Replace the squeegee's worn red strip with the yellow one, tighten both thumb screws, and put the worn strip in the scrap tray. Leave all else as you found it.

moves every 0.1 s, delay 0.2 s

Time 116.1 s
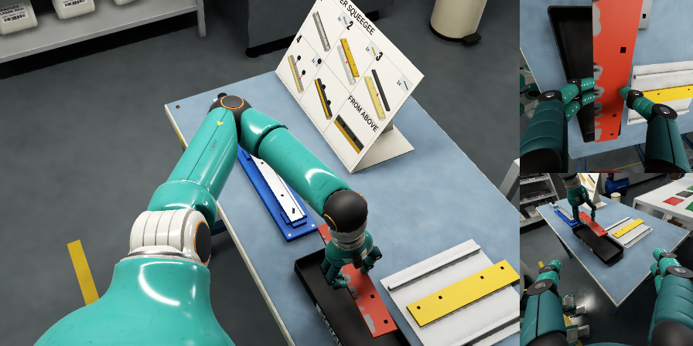C551 R548720299521545587597498477126t500425646i512574647m488574647e507752211 L548755389518598505591481537034t500528646i512477646m488477646e491705444

L504504480500496499500
L503505488499497499500
L501504495
L500501499
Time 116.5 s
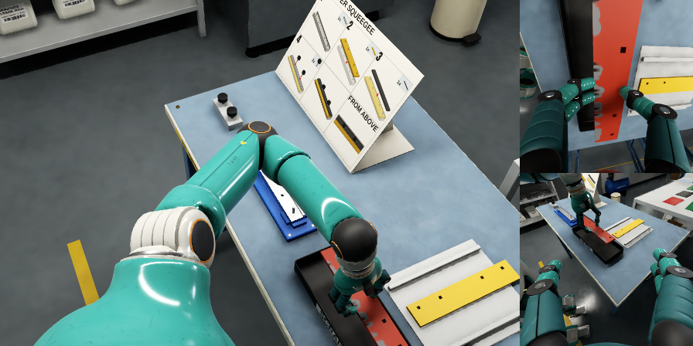C551 R548720299521545587597498477126t500425646i512574647m488574647e507752211 L551756380519598505589481542034t500528646i512477646m488477646e499712439

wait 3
L500500500
hold
L500500501
hold
hold
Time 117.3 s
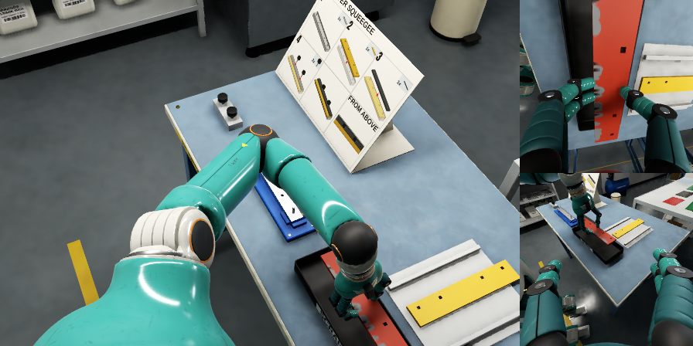C551 R548720299521545587597499477126t500425646i512574647m488574647e507752211 L551757379519598505588481543034t500528646i512477646m488477646e500713439

hold
L500506501
L499513503
L499521504
L500525504501500500500
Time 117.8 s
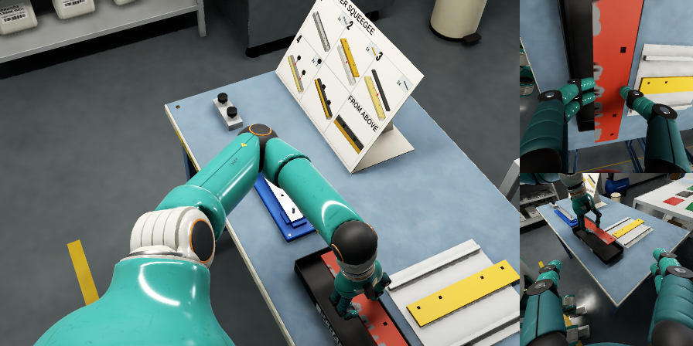C551 R548720299521545587597498477126t500425646i512574647m488574647e507752211 L551759380519598505588481543034t500528646i512477646m488477646e498714439

L500524503
L499520501
L499515500
L500510500
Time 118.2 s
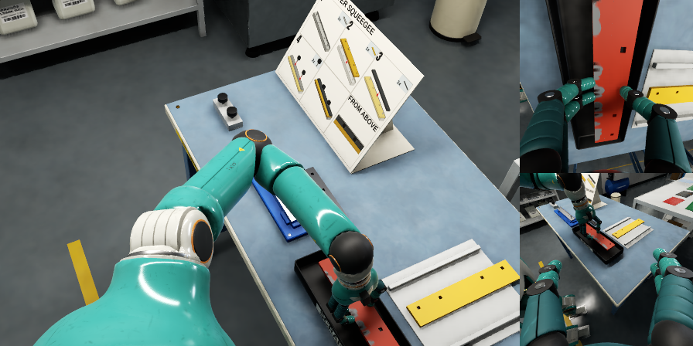C551 R548720299521545587597499477126t500425646i512574647m488574647e507752211 L551769381519598506588481543034t500528646i512477646m488477646e495718439

hold
L500501500
hold
hold
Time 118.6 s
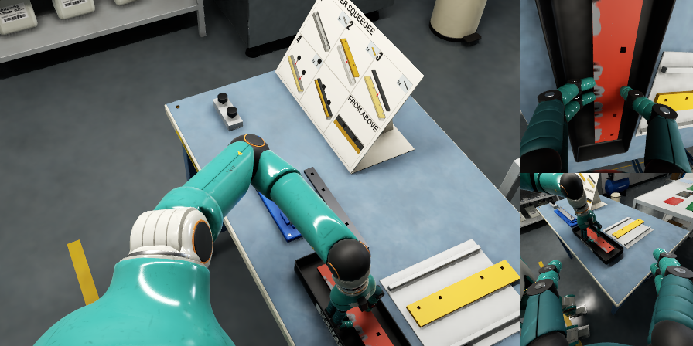C551 R548720299521545587597498477126t500425646i512574647m488574647e507752211 L551773381519598506588481543034t500528646i512477646m488477646e495720438

hold
L500501500
L500504500
L500506499
L500505500
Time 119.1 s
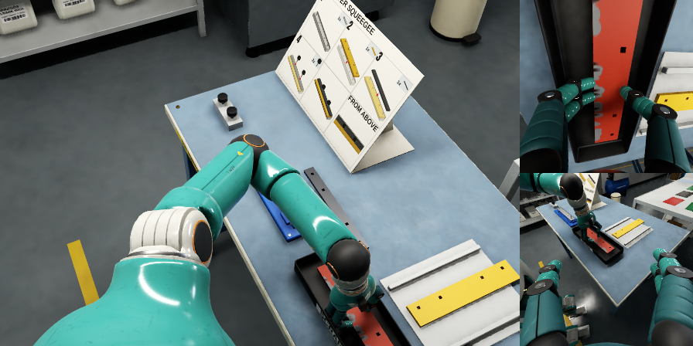C551 R548720299521545587597498477126t500425646i512574647m488574647e507752211 L551774382519598506588480543034t500528646i512477646m488477646e495720438

L500499500
hold
hold
hold
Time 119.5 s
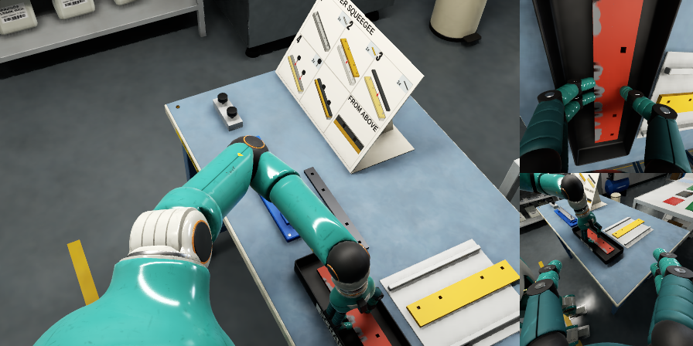C551 R548720299521545587597499477126t500425646i512574647m488574647e507752211 L551774381519598506588481543034t500528646i512477646m488477646e495720438

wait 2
L500500501t500467485i500524491m500523492
Lt500485495i500511497m500510497
Lt500501500i500499500m500499500
Lt500502500i500498500m500498500
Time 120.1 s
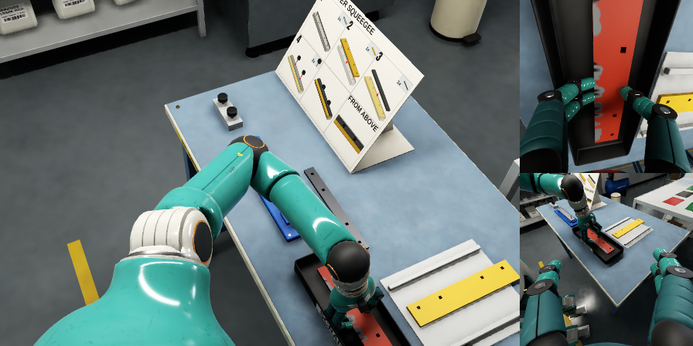C551 R548720299521545587597498477126t500425646i512574647m488574647e507752211 L551774382519598506588480543034t500528646i512477646m488477646e494720438

Lt500503500i500497500m500497500
Li500497500m500497500
Lt500501500i500497500
hold
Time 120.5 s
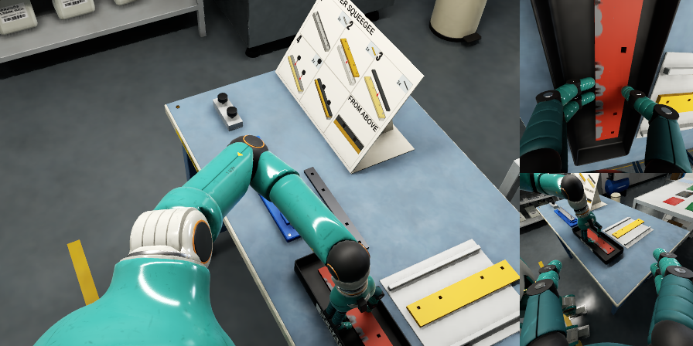C551 R548720299521545587597498477126t500425646i512574647m488574647e507752211 L551774382519598506588480543040t500531646i512475646m488474646e494720438

Li500498500
L499499500i500498501m500499500
L499496500
L500489499i500498501
L501481499i500498500m500499500
L501472500t500499500
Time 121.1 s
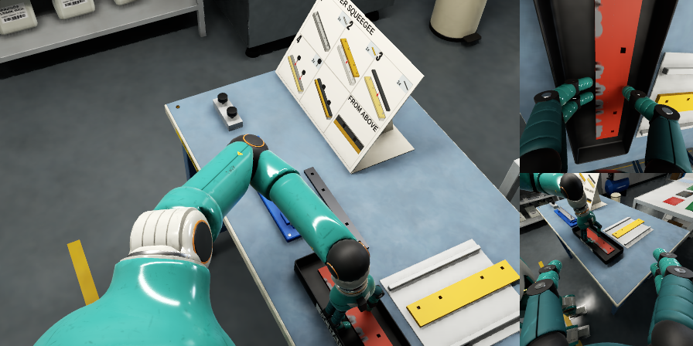C551 R548720299521545587597499477126t500425646i512574647m488574647e507752211 L550772381519598506588481543041t500531646i512472647m488473646e495719438

L500465501m500498501
L500463500
L502466500500499501500
L516479504498490502500e514488498
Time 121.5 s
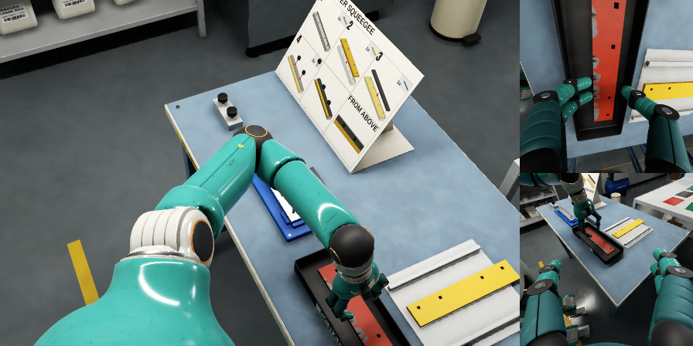C551 R548720299521545587597498477126t500425646i512574647m488574647e507752211 L550758381519598506588480543042t500531646i512471647m488471647e498713440

L534494508495477502500e518491495
L545501511494469502500e521499489
L548502512494466502500
L548502512495466502500
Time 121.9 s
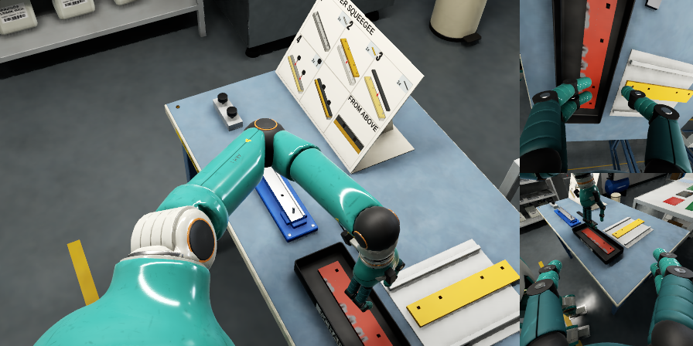C551 R548720299521545587597499477126t500425646i512574647m488574647e507752211 L563753385514599504572486568042t500531646i512471647m488471647e506709437

L548503511495466503500e529499482
L550502512496465502500e530494481
L550503512497465502500e531497476
L549505512497465502500
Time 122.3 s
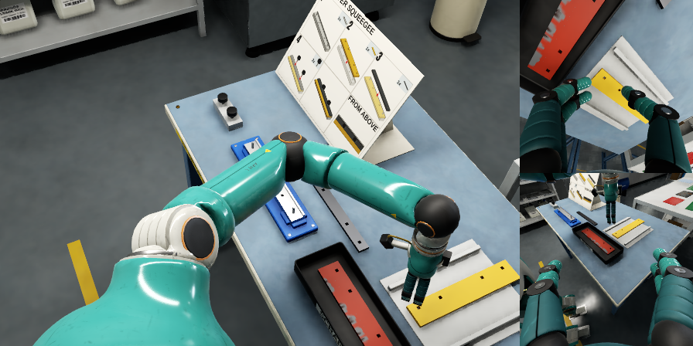C551 R548720299521545587597499477126t500425646i512574647m488574647e507752211 L584753390508600502528496596042t500531646i512471647m488471647e518710429

L547508512498466502500
L540512510499469502500
L531516507499474502500
L519517505500481501500
